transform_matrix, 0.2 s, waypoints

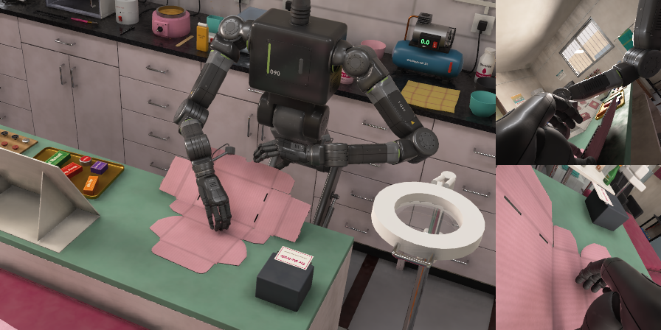R 541 -4 817, 1 0 -100, 55 83 1, 70, tips 15 4 124, 21 90 126, 4 88 125, -12 90 121, -28 91 109. L 369 66 943, 23 -67 -71, -23 67 -71, 51, tips 15 -14 125, 21 -80 126, 4 -80 126, -12 -80 121, -27 -82 109. Camera 1909 685 2005, -77 -34 -54, -43 90 5
right matrix: -0.834 0.552 0.006 0.541 0.552 0.834 0.002 -0.004 -0.004 0.005 -1.000 0.817; gripper: 0.070; thumb: 0.015 0.004 0.124; index: 0.021 0.090 0.126; middle: 0.004 0.088 0.125; ring: -0.012 0.090 0.121; little: -0.028 0.091 0.109
left matrix: -0.946 -0.232 0.228 0.369 -0.325 0.666 -0.671 0.066 0.004 -0.709 -0.705 0.943; gripper: 0.051; thumb: 0.015 -0.014 0.125; index: 0.021 -0.080 0.126; middle: 0.004 -0.080 0.126; ring: -0.012 -0.080 0.121; little: -0.027 -0.082 0.109

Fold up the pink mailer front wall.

right matrix: -0.830 0.558 -0.003 0.540 0.558 0.830 -0.001 -0.005 0.002 -0.003 -1.000 0.809; gripper: 0.071; thumb: 0.015 0.005 0.125; middle: 0.004 0.090 0.126; little: -0.028 0.092 0.108
left matrix: -0.966 -0.183 0.183 0.383 -0.259 0.682 -0.684 0.065 0.000 -0.709 -0.706 0.957; gripper: 0.049; thumb: 0.014 -0.015 0.125; index: 0.021 -0.078 0.126; middle: 0.004 -0.079 0.126; ring: -0.012 -0.079 0.121; little: -0.027 -0.080 0.109
